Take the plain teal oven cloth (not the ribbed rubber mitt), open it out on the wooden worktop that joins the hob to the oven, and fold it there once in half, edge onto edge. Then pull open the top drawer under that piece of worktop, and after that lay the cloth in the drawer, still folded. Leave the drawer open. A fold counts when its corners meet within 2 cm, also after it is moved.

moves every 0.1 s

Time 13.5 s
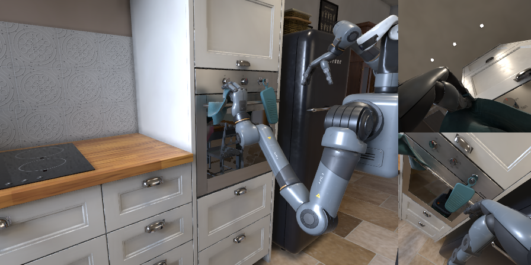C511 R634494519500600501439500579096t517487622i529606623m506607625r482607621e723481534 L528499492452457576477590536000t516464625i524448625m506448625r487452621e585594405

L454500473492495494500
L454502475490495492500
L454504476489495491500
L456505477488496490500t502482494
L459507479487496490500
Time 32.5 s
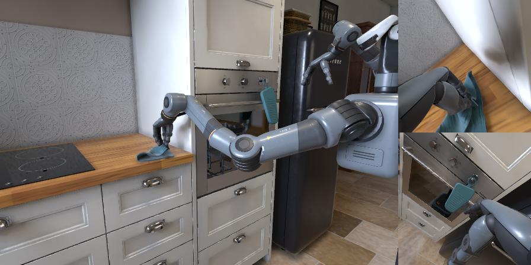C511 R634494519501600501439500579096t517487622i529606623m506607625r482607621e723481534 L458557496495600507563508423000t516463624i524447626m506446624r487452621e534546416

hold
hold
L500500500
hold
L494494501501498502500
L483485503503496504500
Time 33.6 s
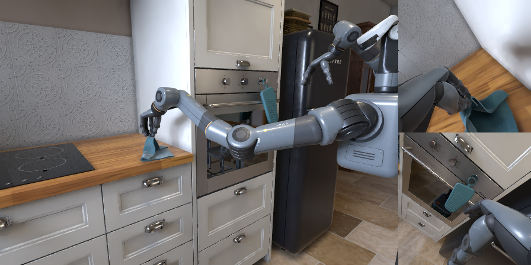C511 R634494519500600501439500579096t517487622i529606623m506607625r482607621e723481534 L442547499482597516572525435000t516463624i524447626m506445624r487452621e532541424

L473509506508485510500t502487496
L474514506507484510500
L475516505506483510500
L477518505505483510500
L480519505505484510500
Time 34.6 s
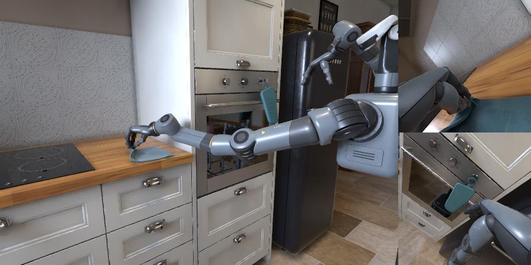C511 R634494519501600501439500579096t517487622i529606623m506607625r482607621e723481534 L420561504446583515580556477000t516462624i524447626m506445625r487452621e538546439

hold
hold
hold
hold
L495500494501499501500t502490497i500506498m500501499r500498501
L490500489501499503500t501502499i501495500m500492500r499491501
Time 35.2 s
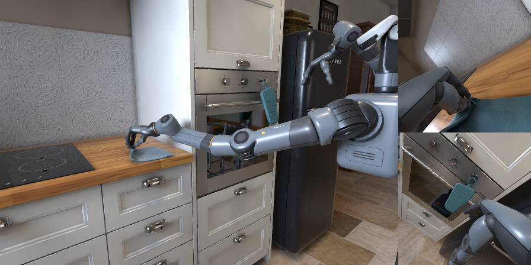C511 R634494519501600501439500579096t517487622i529606623m506607625r482607621e723481534 L420561503446583515580556478000t516462624i524447626m506445625r487452621e538547439

L489499488501499503500t501516500i502483500m500484500r498474502
L492498491501499502500t501521500i502480500m500486500r498474500
L494497494t501519500i502483499m500486500r498480500
L496497496500500501500t500510500i501490499r499492498
L497495497
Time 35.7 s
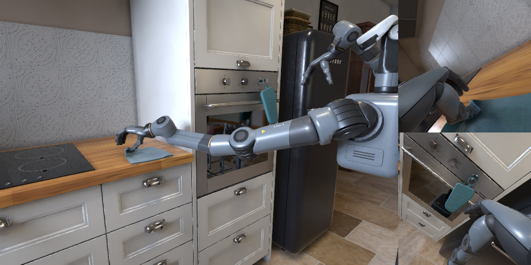C511 R634494519501600501439500579096t517487622i529606623m506607625r482607621e723481534 L415560499443580516578559480040t517482623i526426625m506426625r485424622e537545439

L498494497500500501500t500501500m500498500
L500490498500501500500
L503487497499502498500
L508487497497505494500
L514490496495509490500
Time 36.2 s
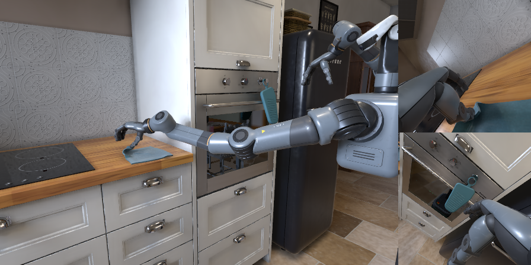C511 R634494519501600501439500579096t517487622i529606623m506607625r482607621e723481534 L417555497446583516579556476043t517483623i526424625m506424625r485424621e536544436

L518494497494511488500
L520495496494512487500e493492483
L520496497494512487500
L520495497493512487500
L520495497493512487500
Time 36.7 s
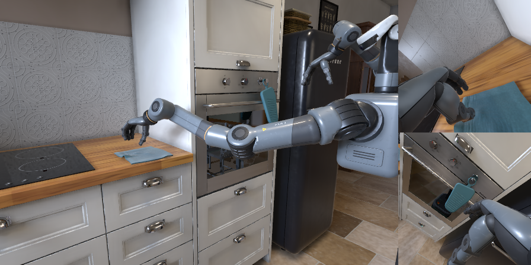C511 R634494519501600501439500579096t517487622i529606623m506607625r482607621e723481534 L427553495470594514582533454043t517483623i526424625m506424625r485424621e533541428

L519495497494511488500
L512498498497507492500
L504499499
L500500499500500499500
hold
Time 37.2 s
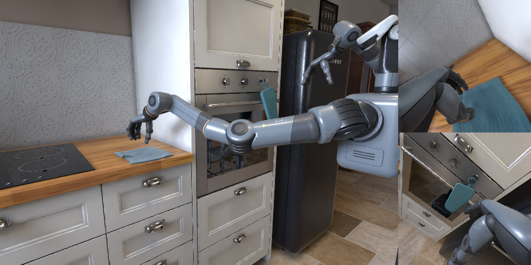C511 R634494519501600501439500579096t517487622i529606623m506607625r482607621e723481534 L433552494483598512580521444043t517483623i526424625m506424625r485424621e532537428

L501501499499501499500
L508509496497506497500
L514517492495512495500
L516521491494515494500
L515520492495515493500
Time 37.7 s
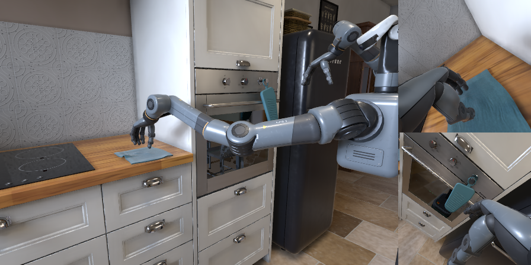C511 R634494519501600501439500579096t517487622i529606623m506607625r482607621e723481534 L438558492491599508573512432043t517483623i526424625m506424625r485424621e532538426

L511519494495510494500
L506516497496504496500
L503515499497501498500
L504514500498501498500
L511509503
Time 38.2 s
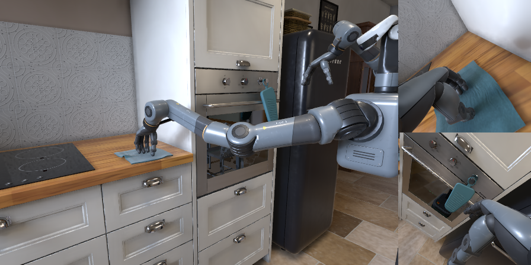C511 R634494519500600501439500579096t517487622i529606623m506607625r482607621e723481534 L442566490498600502566503425041t516481623i526424625m506424625r485424621e532539426

L519508507499501499500
L523508509500502499500
L523507510500502499500t502503501
L524507510
L523506510500501499500t503503501
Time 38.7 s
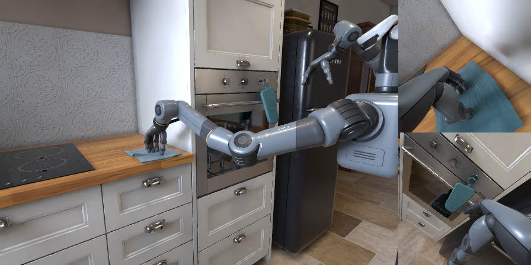C511 R634494519500600501439500579096t517487622i529606623m506607625r482607621e723481534 L453566494498600501564502423041t515481623i526424625m506424625r485424621e534546421

L514499508501501500500
L503490506502500501500t504503501
L491485511506500504500
L484483518509500507500t500499500
L481485522510500508500
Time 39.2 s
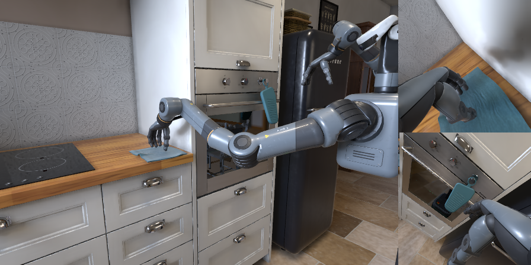C511 R634494519501600501439500580096t517487622i529606623m506607625r482607621e724481534 L452561500493599508563511423044t519484624i526424625m506424625r485424621e534546422

L479487524512499509500t498498499
L478492524513499510500
L478497523514499511500
L479499523515500512500
L481500521514500511500
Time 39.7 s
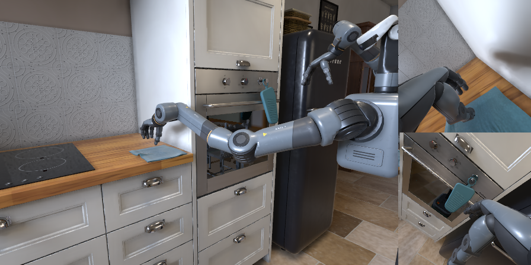C511 R634494519501600501439500579096t517487622i529606623m506607625r482607621e723481534 L440557514475592531558540429042t517482623i526424625m506424625r485424621e535546430

L488500513509499507500
hold
hold
hold
L500506498497501498500
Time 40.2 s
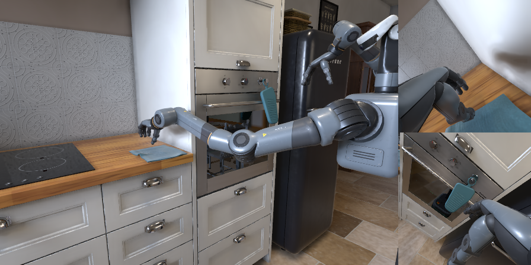C511 R634494519501600501439500579096t517487622i529606623m506607625r482607621e723481534 L437557517469587537556548433042t517482623i526424625m506424625r485424621e536546433

L501513496494502496500
L501515496493502495500
L500513497494501495500
L500511499494500495500
L501510500494500495500
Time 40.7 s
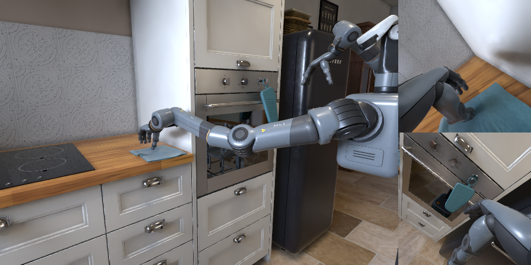C511 R634494519501600501439500579096t517487622i529606623m506607625r482607621e723481534 L437564515478593528558536427042t517482623i526424625m506424625r485424621e535542436

L505509496491500494500
L509509490488501491500
L511509486487500490500t501506501
L511509485487500490500t500508502
L510510486488500491500t500510502
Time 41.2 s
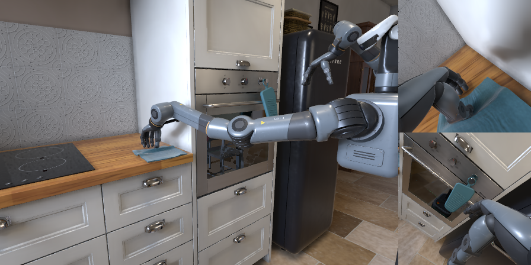C511 R634494519500600501439500579096t517487622i529606623m506607625r482607621e724481534 L442566510492599510562512422036t517476622i526424625m506424625r485424621e535535441

L508511488490500492500t500511502
L505511492493500495500t500512501
Lt500513501
hold
L499509499500500499500t501511501
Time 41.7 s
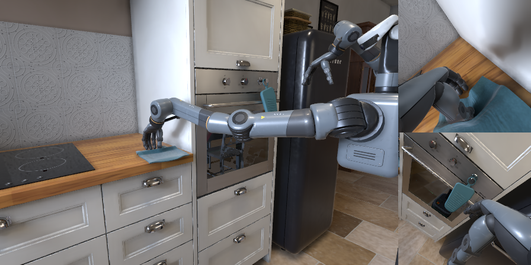C511 R635494519500600501439500579096t517487622i529606623m506607625r482607621e724481534 L445566506499600500562500422041t517481623i526424625m506424625r485424621e535531443

Lt501511501
hold
hold
L498510499
Lt500506500
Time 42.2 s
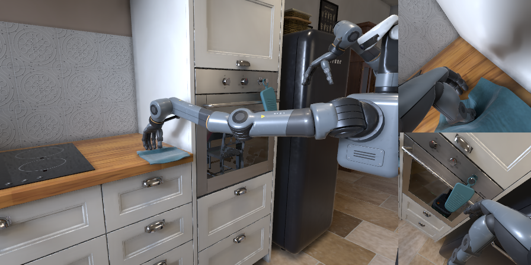C511 R635494519500600501439500579096t517487622i529606623m506607625r482607621e723481534 L445566506500600500562500422045t517485624i526424625m506424625r485424621e536530444

hold
Lt499500500i500504500m500503500r500503500
L499510498499500499500t500496500i500505500m500505500r500505500
L500510498497500498500t500495500i500505500m500505500
Lt499496500i499505500m500505500r500504500
L498509500t499496500i499505500m500505500r500504500
